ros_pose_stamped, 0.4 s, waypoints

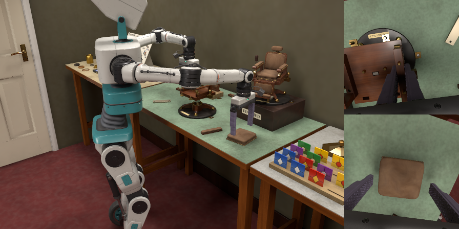R 577 -316 61, 0 0 -100, -84 -54 0, 128. L 434 130 139, 0 0 -100, -41 91 0, 15. Base. Camera -2 -1633 753, 17 90 -40, 98 -20 -4
right_pose: {position: {x: 0.5767, y: -0.3157, z: 0.0605}, orientation: {x: -0.878, y: 0.479, z: 0.000, w: 0.000}}
right_gripper: {position: 0.1279}
left_pose: {position: {x: 0.4337, y: 0.1302, z: 0.1389}, orientation: {x: 0.212, y: -0.977, z: 0.000, w: 0.000}}
left_gripper: {position: 0.0149}
base: {forward: 0.0000, left: 0.0000, turn_left: 0.000}

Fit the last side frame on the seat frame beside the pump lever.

right_pose: {position: {x: 0.5799, y: -0.3147, z: 0.0146}, orientation: {x: -0.880, y: 0.475, z: 0.000, w: 0.000}}
left_pose: {position: {x: 0.4337, y: 0.1303, z: 0.1386}, orientation: {x: 0.212, y: -0.977, z: 0.004, w: -0.001}}
left_gripper: {position: 0.0000}
